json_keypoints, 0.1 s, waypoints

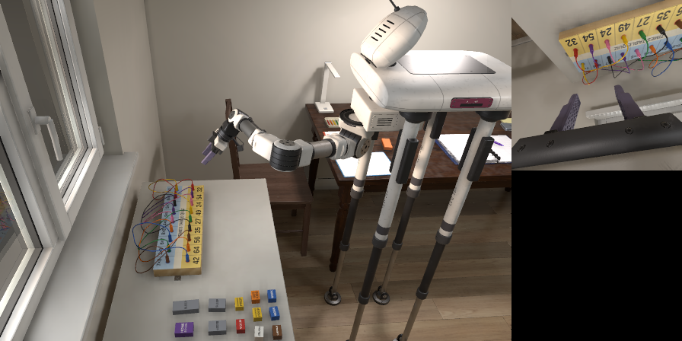R 806 -140 1011, 62 -1 -78, 2 100 0, 60. Base. Camera 735 1275 1907, -8 -82 -56, -100 8 2
{"arm": {"points": [731.6, -138.2, 1104.6, 805.5, -179.5, 1010.7, 807.0, -99.6, 1010.7]}, "base": [0.0, 0.0, 0.000]}

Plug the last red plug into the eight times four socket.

{"done": true}
